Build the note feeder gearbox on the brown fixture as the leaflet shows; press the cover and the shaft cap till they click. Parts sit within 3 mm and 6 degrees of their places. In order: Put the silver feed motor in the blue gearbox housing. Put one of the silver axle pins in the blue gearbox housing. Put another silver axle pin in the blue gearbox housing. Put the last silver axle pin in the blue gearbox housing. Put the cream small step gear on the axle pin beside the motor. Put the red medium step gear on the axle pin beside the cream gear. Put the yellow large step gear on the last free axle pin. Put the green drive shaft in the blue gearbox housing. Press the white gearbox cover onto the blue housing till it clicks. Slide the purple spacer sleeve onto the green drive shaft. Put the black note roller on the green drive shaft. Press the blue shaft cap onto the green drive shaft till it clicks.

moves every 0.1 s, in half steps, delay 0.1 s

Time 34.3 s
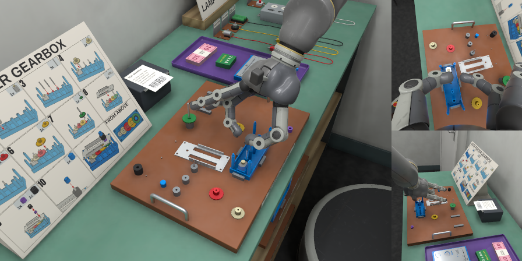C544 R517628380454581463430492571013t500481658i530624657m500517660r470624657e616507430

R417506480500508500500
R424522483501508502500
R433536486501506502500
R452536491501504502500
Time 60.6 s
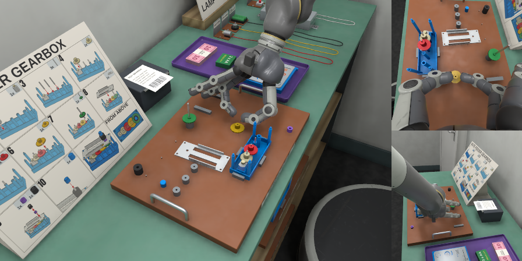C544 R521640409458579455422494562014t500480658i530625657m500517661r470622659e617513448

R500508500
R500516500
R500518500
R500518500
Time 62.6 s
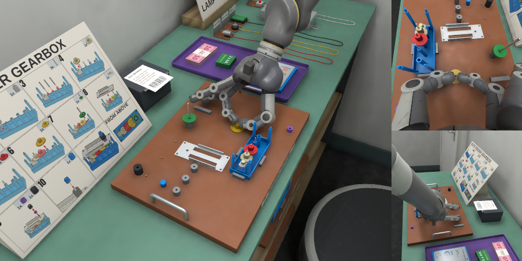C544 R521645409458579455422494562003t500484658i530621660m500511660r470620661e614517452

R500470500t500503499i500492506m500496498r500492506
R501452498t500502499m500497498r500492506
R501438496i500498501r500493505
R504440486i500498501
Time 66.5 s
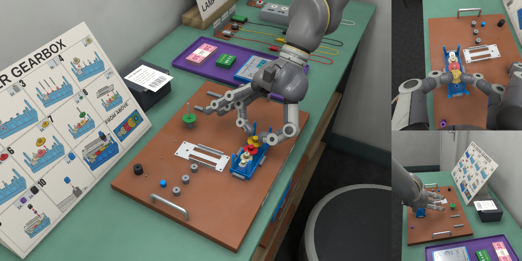C544 R529635387457579455425497567013t500481658i530622660m500517660r470621660e622507437

R493464504500502500500t500499500i500501499m500501500r500502498
R481464512501506502500i500505496r500502499
R463472523501510502500i500505496
R445484533501516502500
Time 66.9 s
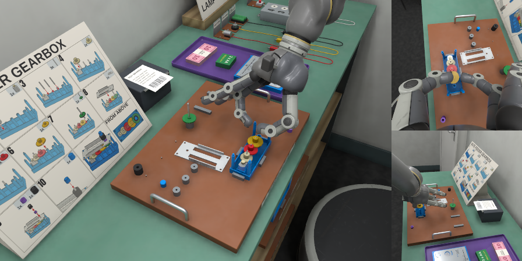C544 R525628389455579457428497570014t500480658i530623659m500518660r470624657e625504430

R431490541501520504500
R426492547501522504500
R424492547501522504500
R424492545502524506500
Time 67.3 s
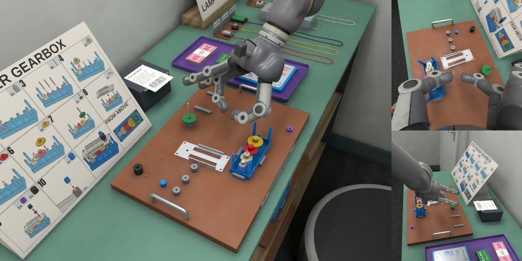C544 R510626399448578465439495579015t500480658i530623658m500518661r470625657e618506432

R426494545504524505500
R431498543504522505500
R444506535503518503500
R461516524501512502500
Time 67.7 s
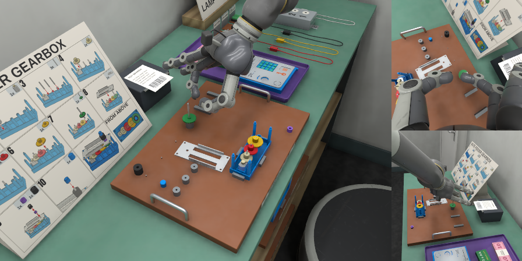C544 R494625409441577475454493588015t500480658i530623658m500518661r470625657e610509430

R479514512501508502500
hold
hold
R502500499501500502500
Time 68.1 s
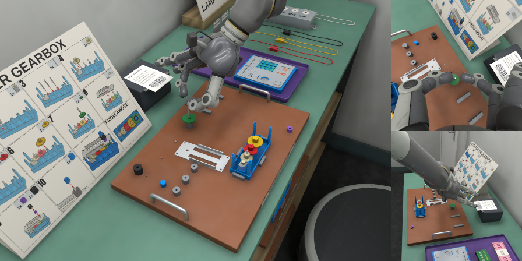C544 R490627412439576478458492590015t500480658i530623658m500518661r470625657e608511431

hold
hold
hold
R500512500
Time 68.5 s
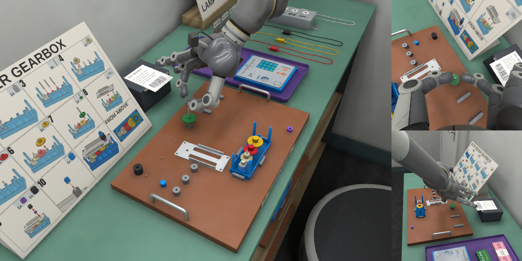C544 R490627412439576478458491590015t500480658i530623658m500518661r470625657e608511431

R500524500
R498528501
R498526501
R500526500
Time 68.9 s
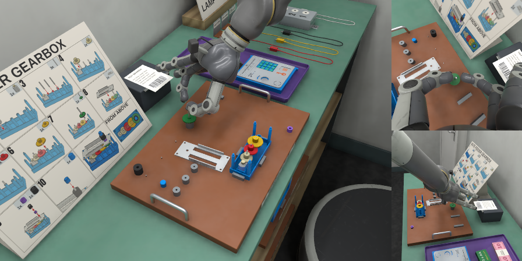C544 R490632412439576478458492590015t500480658i530623658m500518661r470625657e605514436

R501526502
R502520499
R502512499
R500506500
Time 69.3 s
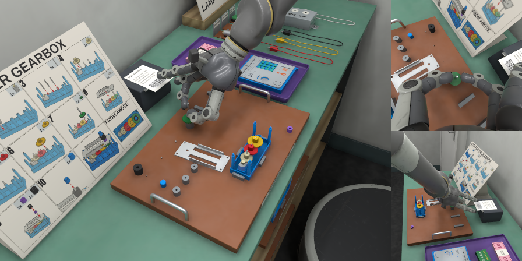C544 R490637412439576478458492590015t500480658i530623658m500518661r470625657e603517440

hold
hold
hold
Rt500505500m500494500
hold
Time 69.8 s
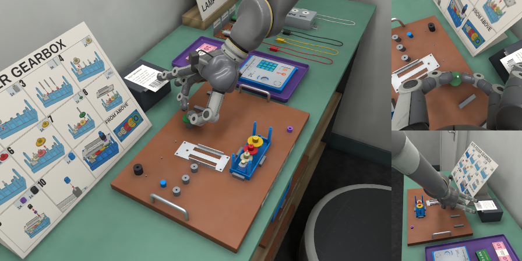C544 R490638412439576478458491590015t500480658i530623658m500518661r470625657e603517440

Rt500505500
Rt500504500m500494499
Rt500503500m500494500
Rt500504500
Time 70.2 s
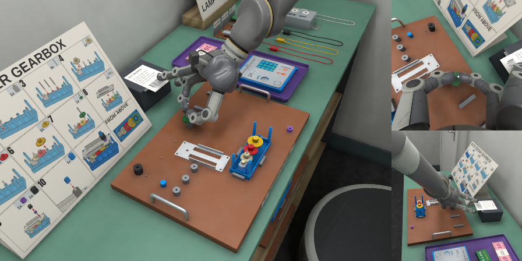C544 R490638412439576478458491590003t500485658i530623658m500511660r470625657e603517440

Rt500500499i500501499m500498498r500499501
Rt500502498i500497502m500496496r500494505
R500496500t500502497i500492506m500495495r500493506
R500486500t500504498i500491507m500494497r500493506
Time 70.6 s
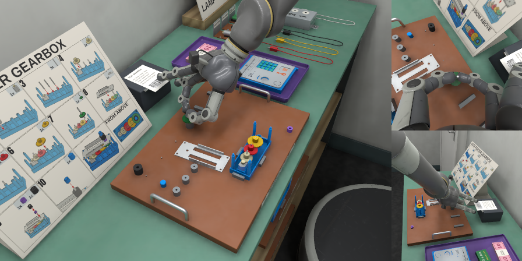C544 R490638412439576478458492590001t500486658i530620661m500510660r470622659e603517440

R500478500i500493505r500492506
R502476499i500497502r500492506
R506472498r500492506
R512466497500498500500i500501499r500492505
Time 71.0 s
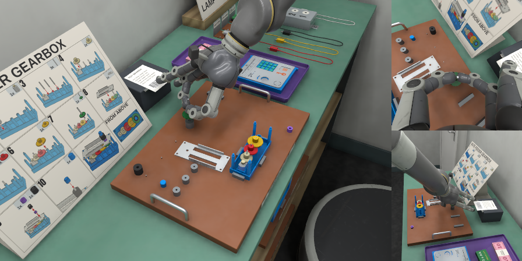C544 R490633411439576478458492590000t500486657i530606671m500510660r470613667e606514436

R529466485500494500500r500492505
R555476474500490500500
R573482466500486500500r500493504
R584486461500484500500
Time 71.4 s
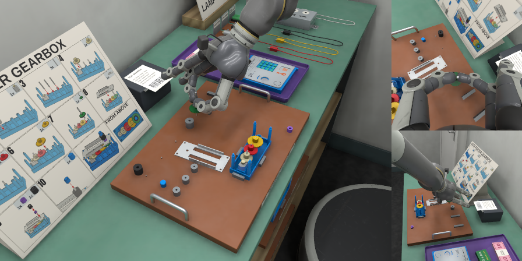C544 R499627407440576475453491588000t500486657i530603674m500510660r470605672e616508434

R592490457499482498500
R593490454499482498500e564476483
R586492458499482498500r500498501e559476472
R578498461499484498500e550482477
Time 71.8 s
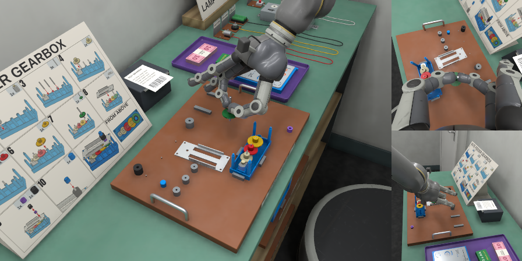C544 R519624397444576468442491581000t500486657i530603674m500510660r470600674e630503431

R558508471498488501500e529492500
R537522483498492501500e505508530
R519522492e493512540
R507510496e494508521
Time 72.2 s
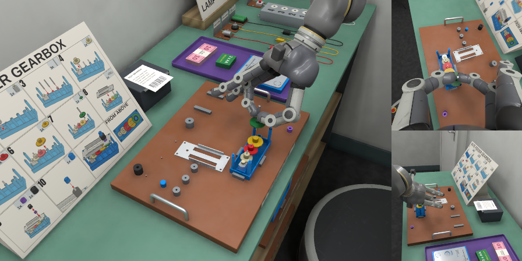C544 R530627391446576464436491577000t500486657i530603674m500510660r470599675e633503435

R503502497499498498500e499502502
Re499500496
hold
hold
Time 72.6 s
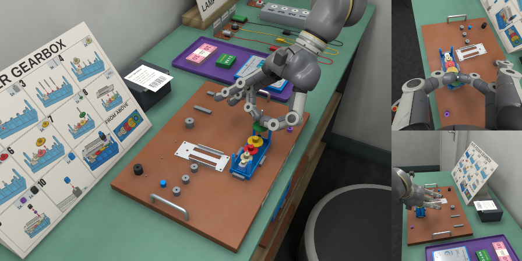C544 R531628391447576464436491576000t500486657i530603674m500510660r470599675e633503436

R500506500
R501510502
R501510502
R500508500
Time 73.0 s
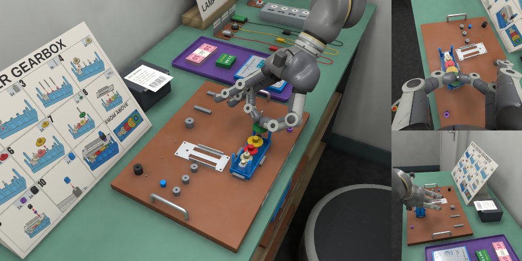C544 R531629391447576463436492576000t500486657i530603674m500510660r470599675e632505439

R500508500
R500508500
hold
hold
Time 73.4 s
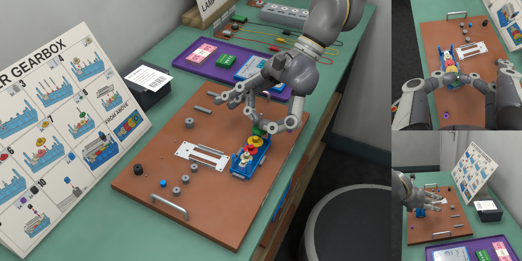C544 R531631391447576463436492576000t500486657i530603674m500510660r470599675e630507443

hold
R500504500
R500508500
R500508500
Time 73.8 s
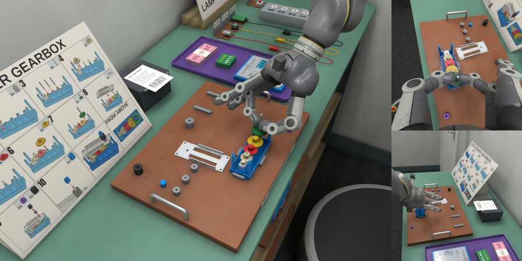C544 R531631391447576463436492576000t500486657i530603674m500510660r470599675e630508445

R500508500
R500508500
R501506502
hold
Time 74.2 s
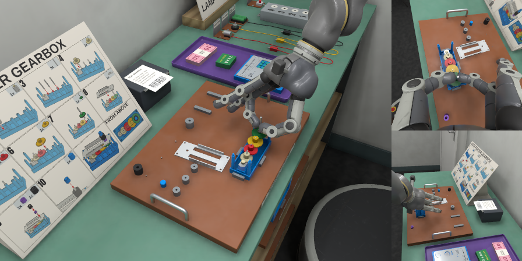C544 R530633391447576463436492576000t500486657i530603674m500510660r470599675e628510449

R500502500
hold
R500500500
Rt500502499i500504497m500496498r500499500
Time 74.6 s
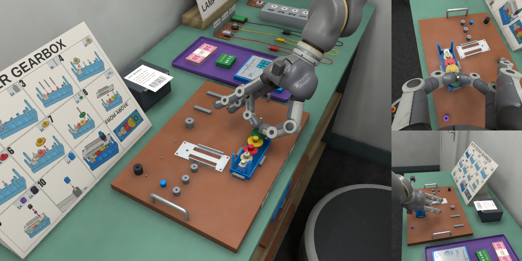C544 R530633391447576463436492576000t500486657i530603674m500510660r470599675e628510449

Rt500501499i500502499m500498499
Rt500499500i500501500m500501500r500501500
Rt500498500m500502500r500501500
Rt500496500m500503500
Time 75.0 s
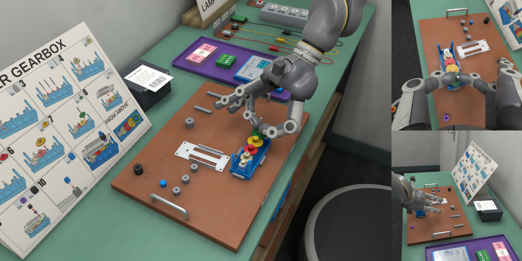C544 R531633391447576463436492576002t500486657i530602674m500511660r470599675e628510449

Rt500495500i500499500m500504500
Rt500494500i500511493m500506500r500512492
Rt500497500i500517489r500519488
Ri500517488r500520487
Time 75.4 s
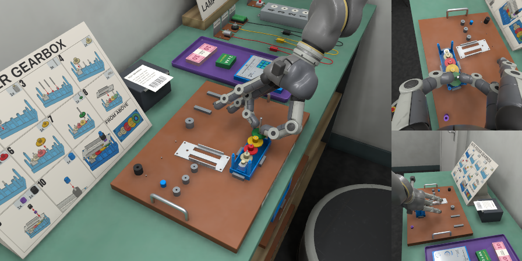C544 R531633391447576463436492576012t500480657i530607671m500516660r470604672e628510449

Ri500512490r500514489
R500496500i500508493r500507494
R500480500r500505496
R500462500i500505496e531456412
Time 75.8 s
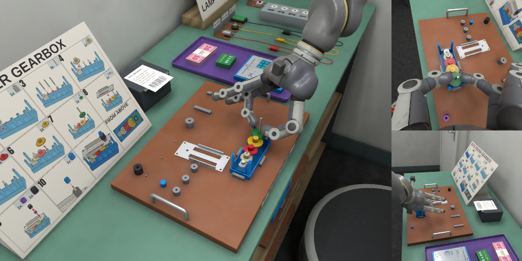C544 R531633391447576463436492576015t500480657i530620661m500518660r470619662e630508445

R498450499500502500500
R494448500501506498500t500498501i500504496m500503500r500503497
R489464499505510494500t500489501m500511500
R484482496506514492500t500483501m500516500
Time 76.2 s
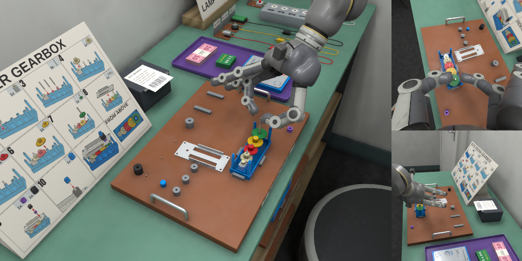C544 R530622391446577466438491578017t500479658i530624658m500519660r470624658e637499421

R480494497505518490500
R481496499504518493500
R484500496504516493500t500496500
R485504498504516493500
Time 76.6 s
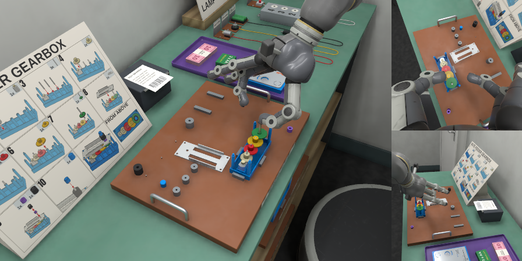C544 R526621391448582476448492585046t500464658i530625657m500534660r470625657e635499415

R483506499504516493500
R483506499504516491500e479504494
R485506498504516491500e477506494
R485506500506516492500e479506492
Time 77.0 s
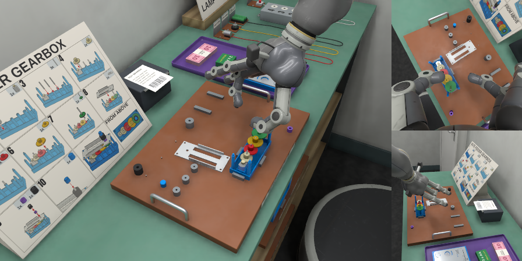C544 R522622391451586483458494590048t500463658i530625657m500534660r470625657e630500414

R480508495505520490500
R474512495504526484500
R468516497503530482500e445516491
R464518498505536480500e436522489
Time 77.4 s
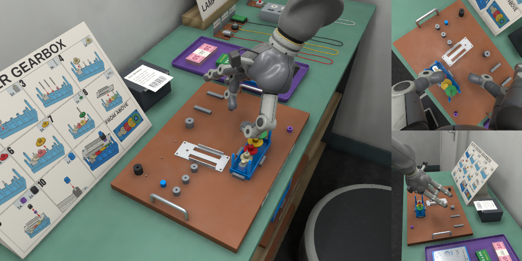C544 R517625390458591494473495596048t500463658i530625657m500534660r470625657e621503412

R457522496503544476500e418532484
R448528492500548473500
R446536493498550471500
R448538492494550473500
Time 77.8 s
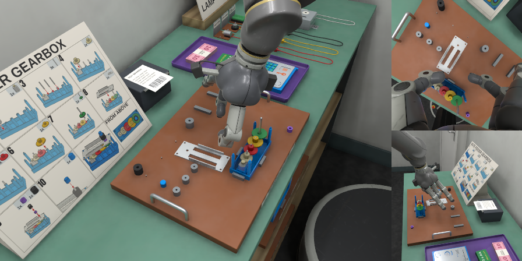C544 R507631390477597505506496600048t500463658i530625657m500534660r470625657e600512409

R452536491490548474500
R457534494489542478500
R468530497491530484500
R480520497493520492500
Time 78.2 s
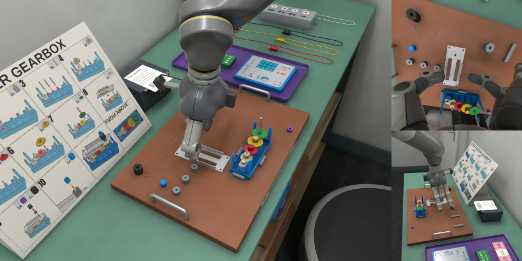C544 R497639388498600503540498592048t500463658i530625657m500534660r470625657e583526407

R491510498497510497500
R498502501
hold
hold
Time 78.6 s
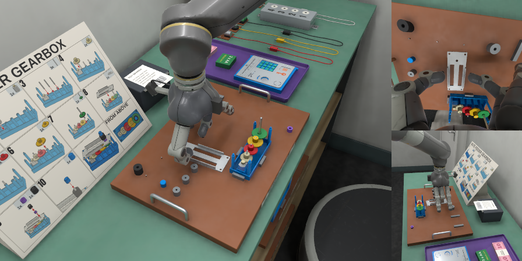C544 R495641388501600501546499589048t500463658i530625657m500534660r470625657e581528407

hold
R500508500
R500518500
R500522500
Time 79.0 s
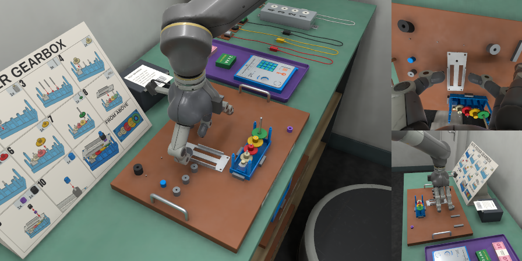C544 R495642388501600501546499589048t500463658i530625657m500534660r470625657e581529407

R500520500
R500516500
R500512500
R500506500
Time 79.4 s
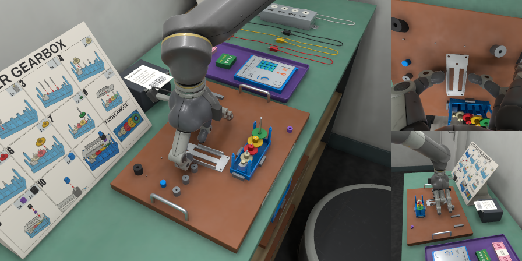C544 R495646388501600501546499589048t500463658i530625657m500534660r470625657e579530407

hold
hold
Rt500504500m500496500
hold
Rm500495500
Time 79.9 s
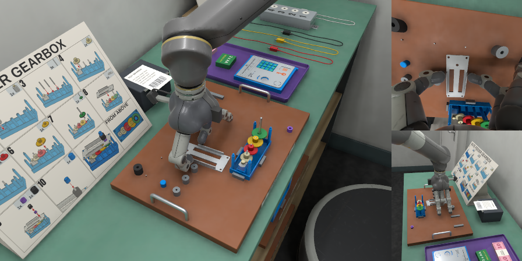C544 R495647388501600501546499589043t500465658i530625657m500532660r470625657e579530407

Rt500504500m500495500
Rm500499500
Rt500503499i500499501m500497499r500499501
R500498500t500504498i500495505m500495497r500494505
R501486502i500493506r500493506
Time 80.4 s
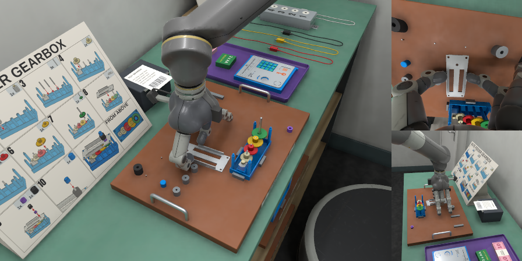C544 R495646388501600501546499589039t500467658i530624658m500530660r470624658e579530407

R501468502i500493506m500494498r500493506
R502446499t500504498i500493505r500492506
R502434499500496500500t500505498i500492506m500493497r500492506
R502442499500486500500i500492506m500492497r500492506
